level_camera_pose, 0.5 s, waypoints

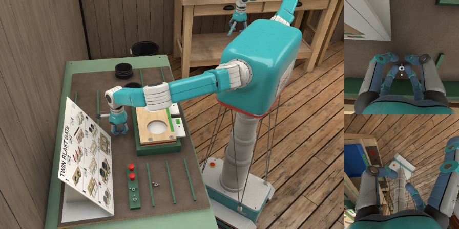R 408 922 1792, 0 100 0, 77 0 -64, 27, tips 0 -20 111, 96 0 108, 0 21 111, -95 0 110. L -226 1103 1115, 0 100 -1, -84 1 55, 23, tips 0 18 123, 18 0 123, 0 -18 123, -18 0 123. Base. Camera 1135, 1 67 75, 100 -2 0
R602731698500600500577500436027t500500500i500500500m500500500r500500500 L444776529500600499416501555023t500500500i500500500m500500500r500500500 B500500500

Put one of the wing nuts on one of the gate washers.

R602731698500600500577500436028t500499500r498500498 L447773530501600500416501555023i501500500 B499500500
